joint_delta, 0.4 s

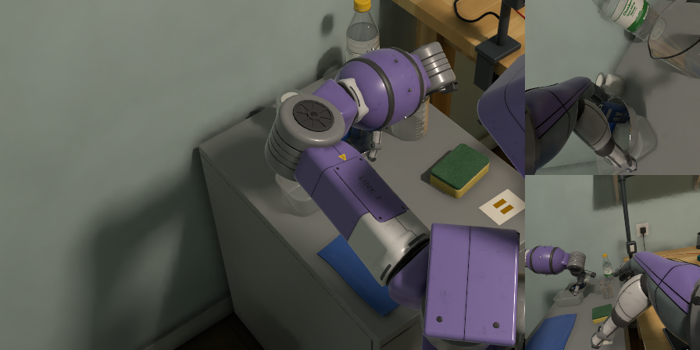R joints 92 26 -9 124 80 -86 46, 508 -33 272, -17 74 -65, 86 43 27, 96, tips 15 -12 123, 21 106 124, 4 106 125, -13 107 122. L joints -24 130 59 95 63 -98 78, 596 388 91, -34 33 -88, -70 -71 0, 88, tips 20 12 122, 21 -90 125, 3 -91 126, -13 -119 114. Torso joints 117. Camera -449 241 1174, 64 19 -74, 18 -98 -10

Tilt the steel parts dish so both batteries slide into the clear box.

L519418525564490566545485t497492501i499513500m500509499r500500500
